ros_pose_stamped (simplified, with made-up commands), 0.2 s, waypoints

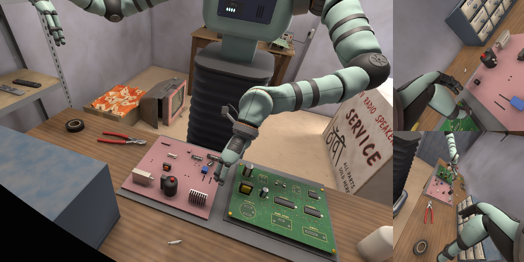R 400 -500 322, 0 0 -100, 51 86 0, 81, tips 13 -10 103, 18 89 104, 3 90 105. L 515 86 106, 0 1 -100, -98 18 0, 37, tips 13 -14 105, 20 -64 106, 5 -64 106. Camera 888 86 525, -76 -18 -62, -32 94 11
right_pose: {position: {x: 0.3998, y: -0.4997, z: 0.3220}, orientation: {x: -0.262, y: -0.965, z: 0.001, w: 0.001}}
right_gripper: {position: 0.0806}
right_thumb: {thumb_x: 0.0126, thumb_y: -0.0104, thumb_z: 0.1033}
right_index: {index_x: 0.0178, index_y: 0.0890, index_z: 0.1043}
right_middle: {middle_x: 0.0034, middle_y: 0.0896, middle_z: 0.1053}
left_pose: {position: {x: 0.5153, y: 0.0861, z: 0.1061}, orientation: {x: -0.639, y: 0.769, z: 0.001, w: 0.004}}
left_gripper: {position: 0.0375}
left_thumb: {thumb_x: 0.0127, thumb_y: -0.0138, thumb_z: 0.1046}
left_index: {index_x: 0.0203, index_y: -0.0638, index_z: 0.1057}
left_middle: {middle_x: 0.0049, middle_y: -0.0639, middle_z: 0.1055}

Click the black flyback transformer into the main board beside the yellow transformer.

right_pose: {position: {x: 0.3998, y: -0.5001, z: 0.3213}, orientation: {x: -0.262, y: -0.965, z: 0.000, w: 0.001}}
right_thumb: {thumb_x: 0.0126, thumb_y: -0.0103, thumb_z: 0.1033}
left_pose: {position: {x: 0.5386, y: 0.0262, z: 0.1141}, orientation: {x: -0.582, y: 0.813, z: 0.001, w: 0.003}}
left_gripper: {position: 0.0365}
left_thumb: {thumb_x: 0.0127, thumb_y: -0.0149, thumb_z: 0.1046}
left_index: {index_x: 0.0203, index_y: -0.0639, index_z: 0.1057}
left_middle: {middle_x: 0.0054, middle_y: -0.0638, middle_z: 0.1055}
